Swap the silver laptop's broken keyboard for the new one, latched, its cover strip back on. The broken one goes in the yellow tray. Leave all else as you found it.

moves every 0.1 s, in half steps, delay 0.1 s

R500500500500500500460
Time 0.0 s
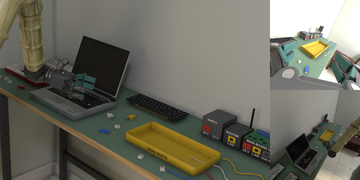C521 R463643630596519479479497402112e414534573

R501498504498498502460
R504496507496496503460
R507490513495490507460
R509484523490484512466
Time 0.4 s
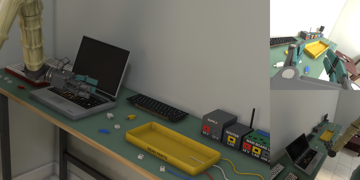C521 R464643631596520481481495402065e414534572

R512480528487478515500
R514478536485474517500
R514480538484472520500
R514480538484472520500
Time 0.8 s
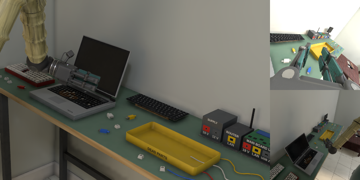C521 R466638638595531494499484401036e418531562

R514484538483470518500
R512486538483470518500
R510490537483470518500
R509494535483470518500
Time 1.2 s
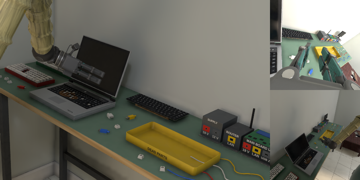C521 R469635646589544509523472407036e424531551

R507498535483470518500
R505500536483470518500
R503504536483470518500
R499508535485470517500
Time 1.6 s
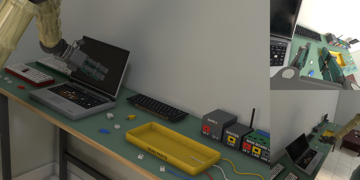C521 R471634654579557522547466419036e432534543

R497512535485470515500
R493516536483468516500
R491518537485468515500
R489522535484468513500
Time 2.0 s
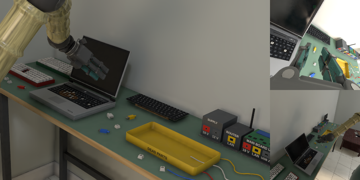C521 R469637662566569531568463437036e441539540

R485524534484468511500
R481524535484468511500
R481526535484468511500
R479528535484468511500
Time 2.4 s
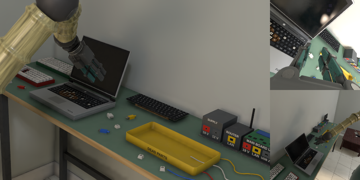C521 R466642669551578535584463459036e449545541

R477530535484468510500
R474530534481466508500
R474528534483466508500
R475528536483468508500
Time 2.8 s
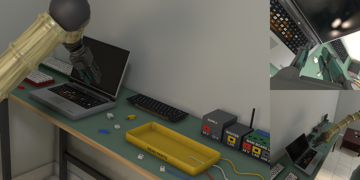C521 R461648677537586535593466487036e456552546

R477528537483468508500
R477528537483466508500
R479526535483466508500
R479524535481468506500
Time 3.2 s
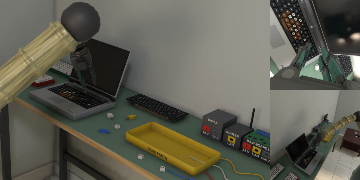C521 R456654685523592531595471514036e463561554

R479524539481468506500
R482524541481468506500
R487524537481468506500
R487522537481468506500
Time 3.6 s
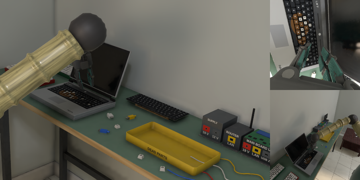C521 R452659693513597521589480541036e467571565

R489520537481468508500
R492520538481470508500
R495518534481472506500
R494514532483474506500
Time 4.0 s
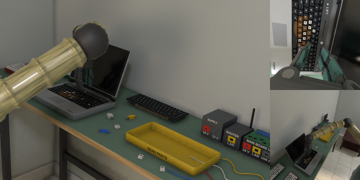C521 R450664701503600509578492563036e469582578

R495510526489480504500
R499508515492488502500
R499504506496494501500
hold
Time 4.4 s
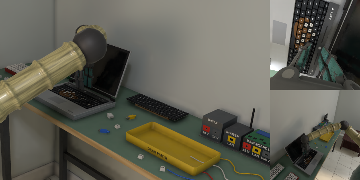C521 R449666705500600500569500573036e467588588

hold
R500500500
R501508506
R504516511
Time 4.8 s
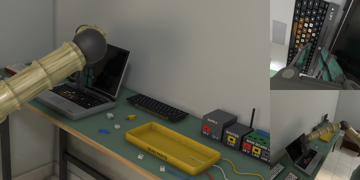C521 R449666706500600500569500573036e467589588

R506526517498500500500
R506530519
R503526514
R503520504
